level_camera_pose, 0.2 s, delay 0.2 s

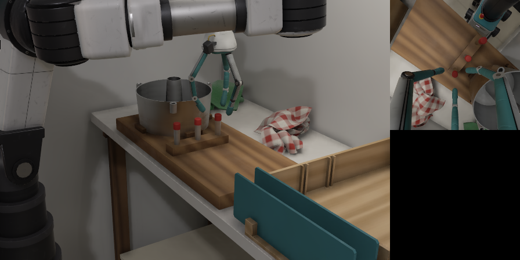R 60 441 1258, 0 100 0, -64 0 77, 64, tips 0 -38 199, 33 19 199, -34 19 199. Camera 1333, 0 37 93, 100 0 0
R515610564500600500436500577064t500500500i500500500m500500500

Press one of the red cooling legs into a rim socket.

R515616564500600500436500577030t500520500i484491500m516491500
